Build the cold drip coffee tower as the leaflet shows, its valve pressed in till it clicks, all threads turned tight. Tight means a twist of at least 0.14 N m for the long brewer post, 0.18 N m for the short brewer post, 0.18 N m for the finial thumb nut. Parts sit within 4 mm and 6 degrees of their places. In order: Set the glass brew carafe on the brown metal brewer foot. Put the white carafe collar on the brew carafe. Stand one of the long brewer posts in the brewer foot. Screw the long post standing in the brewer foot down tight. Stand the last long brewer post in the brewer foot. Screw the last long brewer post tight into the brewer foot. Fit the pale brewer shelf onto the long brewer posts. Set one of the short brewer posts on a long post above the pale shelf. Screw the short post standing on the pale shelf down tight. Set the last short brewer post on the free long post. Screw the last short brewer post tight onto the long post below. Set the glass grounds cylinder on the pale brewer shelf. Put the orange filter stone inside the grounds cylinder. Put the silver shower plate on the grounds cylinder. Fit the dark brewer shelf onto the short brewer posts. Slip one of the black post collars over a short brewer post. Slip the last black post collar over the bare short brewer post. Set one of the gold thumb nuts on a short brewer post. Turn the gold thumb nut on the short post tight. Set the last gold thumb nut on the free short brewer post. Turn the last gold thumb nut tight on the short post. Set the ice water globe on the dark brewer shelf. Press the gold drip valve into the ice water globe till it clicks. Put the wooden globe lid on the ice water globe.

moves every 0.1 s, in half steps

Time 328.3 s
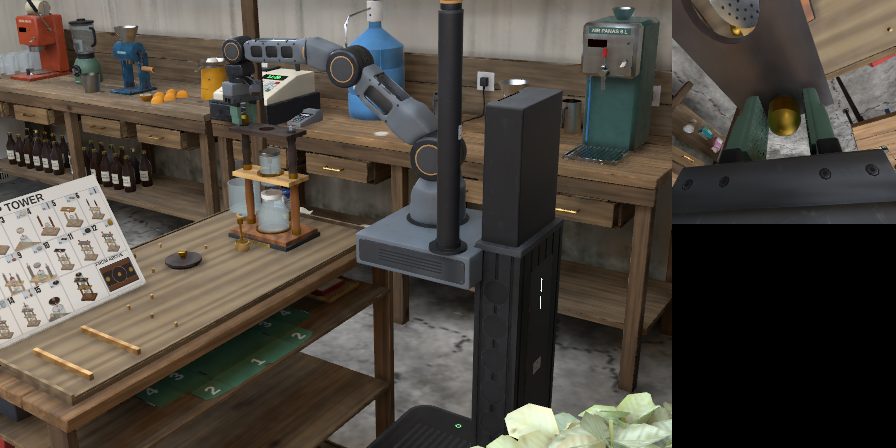C520 R432625801500600500421500439035e506583760

R500500500500526500500
R502500501500556500500
R502500501500582500500
R500500500500596500500
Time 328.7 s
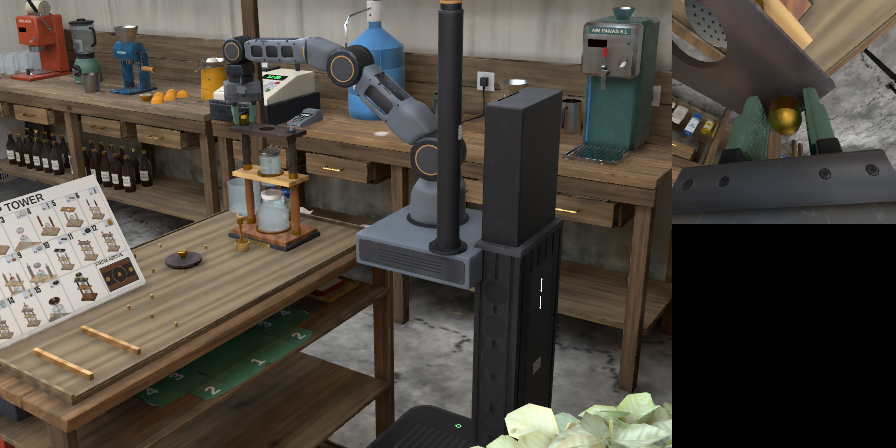C520 R433625801500600500404500472035e506583760

R500500500498598499500
R500500500498598499500
R501500503500600500500
R502500501500600500500
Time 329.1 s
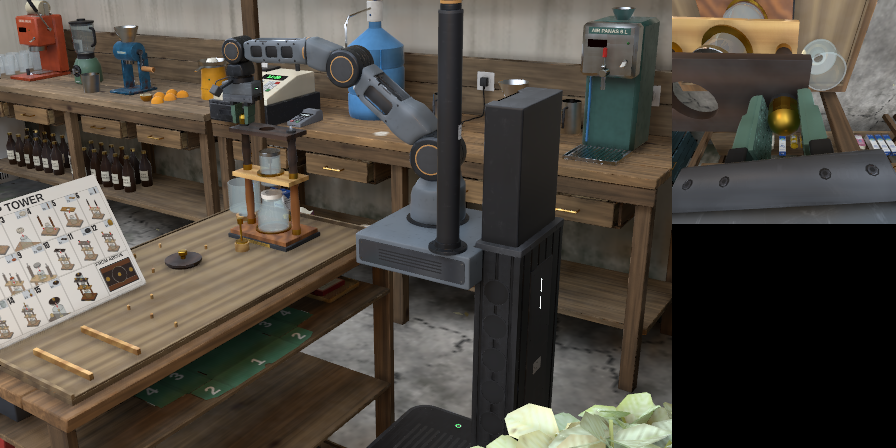C520 R432625801500600500414500551027e506583760

R502500501500598500500
R502500501500598500500
R502500501498598499500
R502500501498600499500
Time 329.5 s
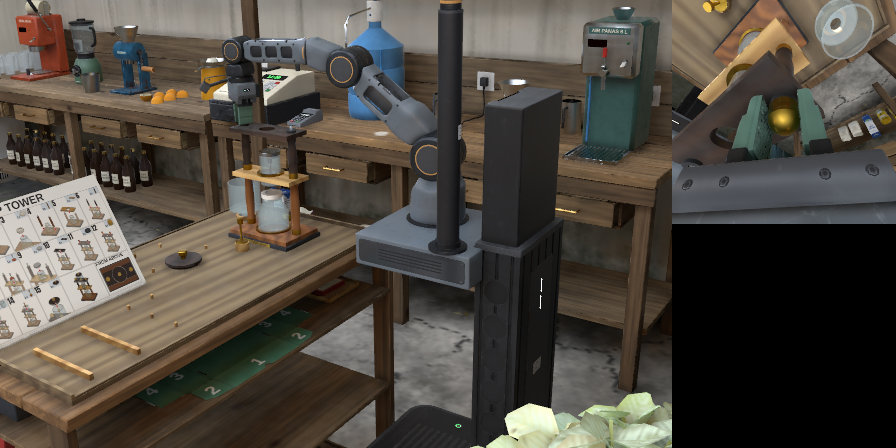C520 R432625801500600501460499592027e506583760

R503500499498592499500
R503500499500560500500
hold
hold
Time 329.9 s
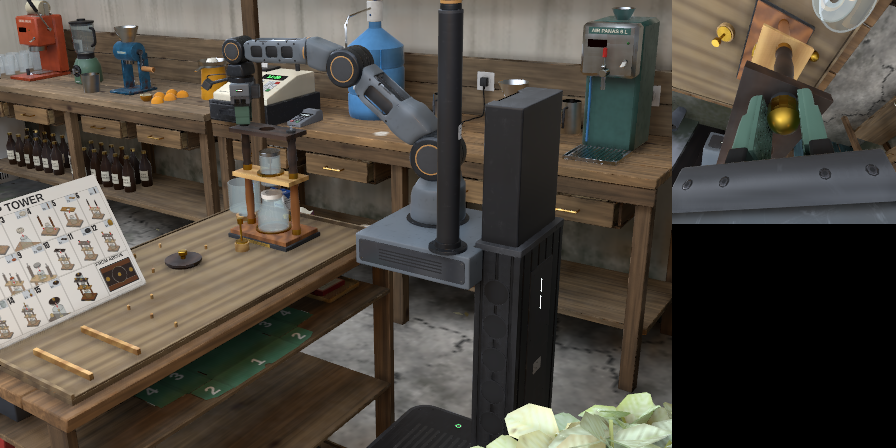C520 R432625801500600501503499600027e506583760

hold
R500500500500516500500
R500500500498528499500
R500500500500524500500
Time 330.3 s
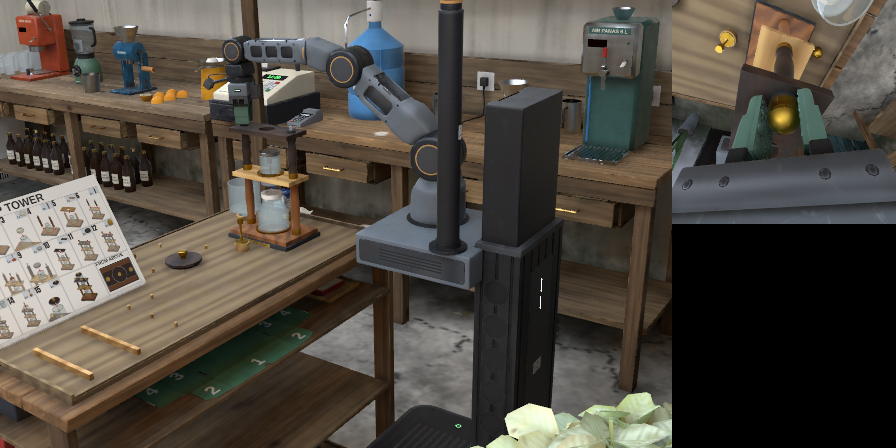C520 R432625801500600500515500599027e506583760

R500500500500510500500
hold
hold
R500500500500516500500
R500500500500528500500
